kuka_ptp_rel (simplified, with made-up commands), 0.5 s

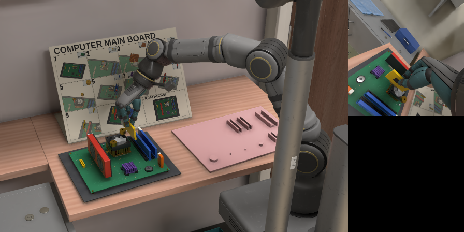R joints -46 22 -12 85 42 59 -75, 385 369 1006, -1 -1 -100, -7 100 -1, 0, tips 13 31 105, 14 45 106, 5 37 55. Torso joints 502. Base. Camera -859 780 1831, 78 -34 -52, -40 -92 1

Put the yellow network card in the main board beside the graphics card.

PTP_REL {A1 -3.62, A2 26.22, A3 0.96, A4 -40.17, A5 -4.09, A6 6.83, A7 17.06}
